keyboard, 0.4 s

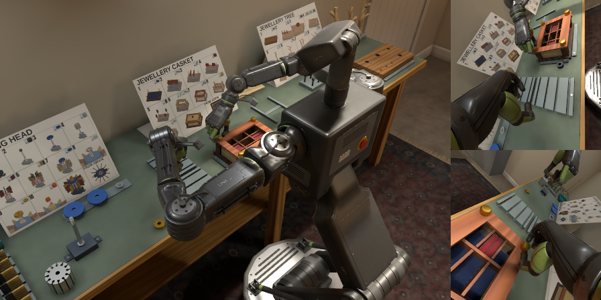R -34 1043 1227, -5 100 -4, -62 -6 -78, 13, tips 18 27 106, 17 67 107, 6 43 74, -10 40 66, -21 39 60. L -157 965 1014, 1 100 1, -16 1 -99, 16, tips 17 -25 107, 18 -69 107, 6 -43 74, -10 -41 66, -21 -39 60. Base. Camera 1125, -1 67 75, 100 1 0

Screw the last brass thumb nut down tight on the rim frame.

R> d1 f1 s2 i2 q43 j2 x1
